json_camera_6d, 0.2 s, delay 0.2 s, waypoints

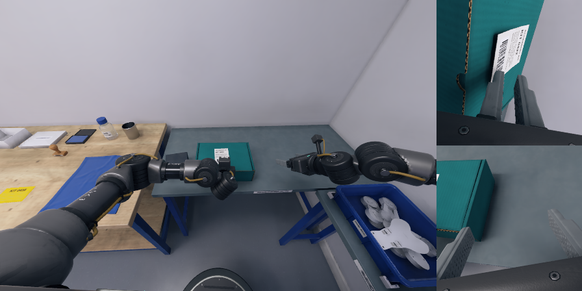R 301 57 622, -24 -4 97, 95 -21 23, 90. L 30 79 704, 5 -29 95, 0 -96 -29, 14. Base. Camera 1523, 0 -72 -69
{"right": {"position": [0.301, 0.057, 0.622], "rotation": [-0.197, -0.977, -0.085, 0.951, -0.212, 0.226], "gripper": 0.090}, "left": {"position": [0.030, 0.079, 0.704], "rotation": [-0.999, -0.018, 0.043, 0.005, -0.955, -0.295], "gripper": 0.014}, "base": [0.000, 0.000, 0.000]}

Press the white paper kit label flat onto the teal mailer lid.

{"right": {"position": [0.300, 0.058, 0.622], "rotation": [-0.197, -0.977, -0.085, 0.951, -0.212, 0.226], "gripper": 0.090}, "left": {"position": [0.030, 0.080, 0.698], "rotation": [-0.999, -0.014, 0.039, 0.002, -0.955, -0.296], "gripper": 0.014}, "base": [-0.001, 0.000, 0.000]}
